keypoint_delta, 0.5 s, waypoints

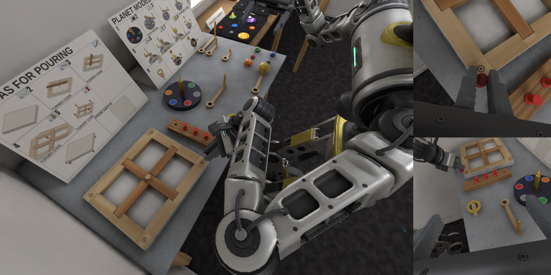R 167 341 664, -55 46 -70, -78 1 62, 110. L -8 528 282, -59 80 -11, -19 0 98, 15. Base. Camera 604, -2 84 54, 100 2 0

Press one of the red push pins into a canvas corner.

R500500500 L494506499503501483498501512 B500500500
